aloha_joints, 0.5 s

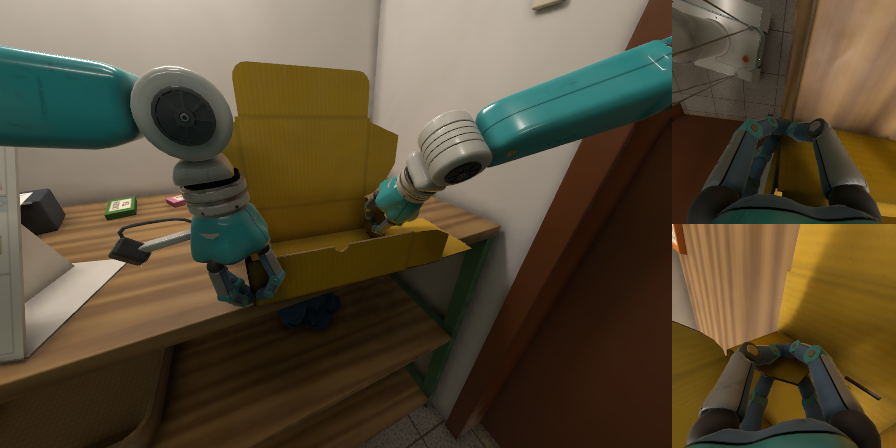R joints 68 57 -87 109 -148 53 118, 539 -219 891, 64 11 -76, -70 50 -51, 3, tips 0 -7 122, 6 0 122, 0 10 123, -7 0 122. L joints 74 25 -78 94 77 -79 -35, 407 24 881, 0 -7 -100, 47 88 -6, 7, tips 0 5 120, 6 0 121, 0 -15 118, -36 0 123. Torso joints 480. Base. Head -16 28. Camera 162 -24 1102, 85 -24 -46, -27 -96 0
[1.293, 0.443, -1.362, 1.634, 1.343, -1.384, -0.617, 0.05, 0.000, 0.005, 0.120, 0.006, 0.000, 0.121, 0.000, -0.015, 0.118, -0.036, 0.000, 0.123, 1.179, 1.003, -1.520, 1.905, -2.577, 0.929, 2.063, 0.03, 0.000, -0.007, 0.122, 0.006, 0.000, 0.122, 0.000, 0.010, 0.123, -0.007, 0.000, 0.122, 0.480, 0.000, 0.000, 0.000, -0.276, 0.485]

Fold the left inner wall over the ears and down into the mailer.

[1.305, 0.423, -1.358, 1.579, 1.387, -1.407, -0.704, 0.00, 0.000, -0.012, 0.108, -0.020, 0.000, 0.099, 0.005, -0.004, 0.112, -0.010, -0.005, 0.113, 1.171, 0.985, -1.536, 1.882, -2.569, 0.924, 2.052, 0.00, 0.000, 0.013, 0.107, -0.023, -0.005, 0.097, 0.000, -0.021, 0.098, 0.023, 0.000, 0.098, 0.480, 0.000, 0.000, 0.000, -0.276, 0.484]
